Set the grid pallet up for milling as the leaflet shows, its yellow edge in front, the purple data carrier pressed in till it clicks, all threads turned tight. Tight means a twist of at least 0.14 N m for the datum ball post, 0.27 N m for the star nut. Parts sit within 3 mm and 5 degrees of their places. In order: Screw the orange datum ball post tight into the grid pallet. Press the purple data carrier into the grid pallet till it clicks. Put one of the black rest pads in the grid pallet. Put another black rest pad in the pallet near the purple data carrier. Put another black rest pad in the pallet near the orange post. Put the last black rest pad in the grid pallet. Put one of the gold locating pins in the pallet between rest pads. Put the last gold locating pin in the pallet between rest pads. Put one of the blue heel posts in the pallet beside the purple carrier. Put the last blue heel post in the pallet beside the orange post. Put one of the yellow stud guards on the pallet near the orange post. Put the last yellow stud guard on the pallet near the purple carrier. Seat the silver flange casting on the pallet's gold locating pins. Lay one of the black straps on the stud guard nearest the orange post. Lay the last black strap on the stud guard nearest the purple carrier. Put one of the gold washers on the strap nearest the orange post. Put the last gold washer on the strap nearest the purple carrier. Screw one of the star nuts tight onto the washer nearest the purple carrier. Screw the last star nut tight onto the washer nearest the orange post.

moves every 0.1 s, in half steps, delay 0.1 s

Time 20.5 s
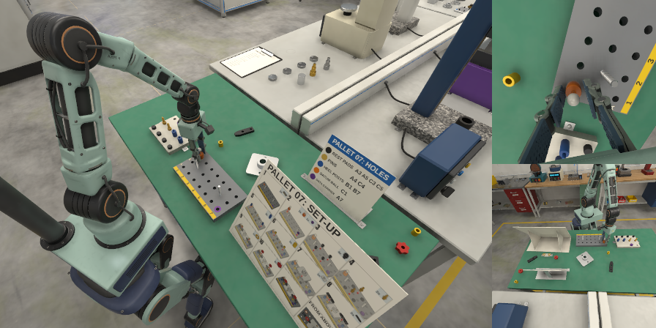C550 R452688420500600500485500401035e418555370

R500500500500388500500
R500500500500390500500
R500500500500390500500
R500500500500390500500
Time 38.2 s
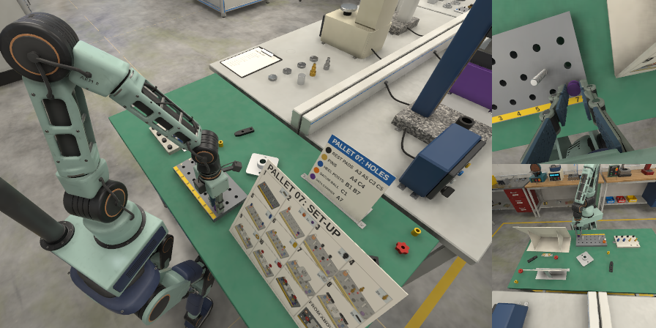C550 R473687361499600500561500421023e417550356

R500518500
hold
R501500502
hold
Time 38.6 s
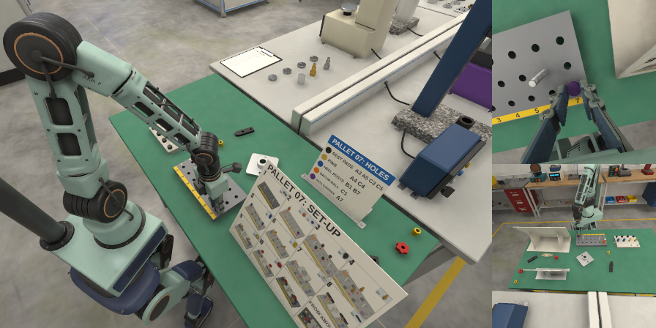C550 R473688361500600500561500421023e417551357

hold
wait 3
R501498502
R501496502
hold
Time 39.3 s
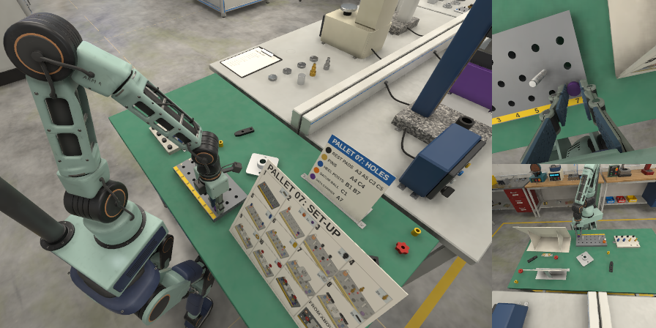C550 R473688361500600500561500421023e417551357

hold
R500500500
hold
hold
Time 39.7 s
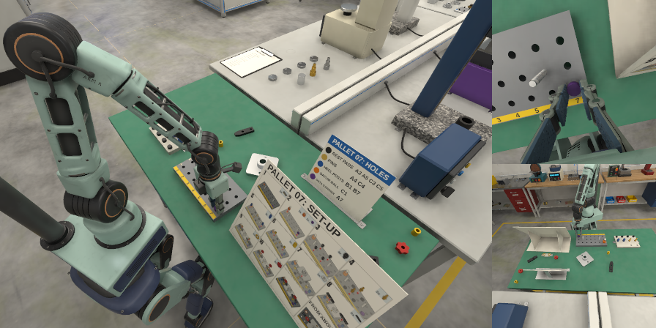C550 R473688361500600500561500421023e418551357

hold
R500500500500500500510
hold
hold
hold
